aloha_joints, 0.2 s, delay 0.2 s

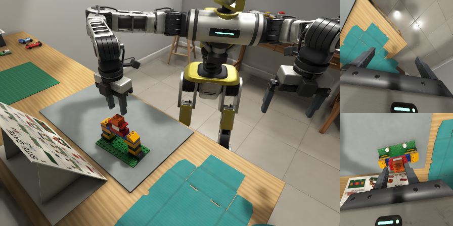R joints 107 60 -101 91 -81 94 -123, 467 -342 196, 0 1 -100, 44 90 0, 43. L joints 114 30 -99 78 -70 98 -132, 500 157 286, 0 0 -100, 0 100 0, 110. Torso joints 385. Base. Camera 991 -116 661, -75 -7 -66, -13 99 3
[1.998, 0.526, -1.720, 1.363, -1.225, 1.714, -2.307, 1.00, 1.863, 1.051, -1.757, 1.588, -1.421, 1.634, -2.155, 0.40, 0.385, 0.000, 0.000, 0.000]

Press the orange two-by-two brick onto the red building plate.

[1.997, 0.526, -1.720, 1.362, -1.225, 1.714, -2.308, 1.00, 1.961, 1.247, -1.690, 1.889, -1.370, 1.773, -2.028, 0.76, 0.385, 0.000, 0.000, 0.000]
